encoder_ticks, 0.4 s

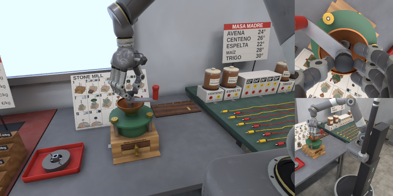R joints -28 24 7 93 -24 74 -108, 529 308 270, 0 0 -100, -54 84 0, 33, tips 0 -29 176, 30 25 178, 0 27 178, -30 25 178. Torso joints 769. Base. Camera -80 323 533, 89 -13 -44, -16 -99 -3
1734,2321,2130,3111,1778,2886,821,33,0,-29,176,30,25,178,0,27,178,-30,25,178,769,0,0,2048

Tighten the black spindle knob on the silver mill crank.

1721,2321,2116,3111,1783,2886,901,15,0,4,161,30,10,172,0,9,172,-30,9,172,769,0,0,2048
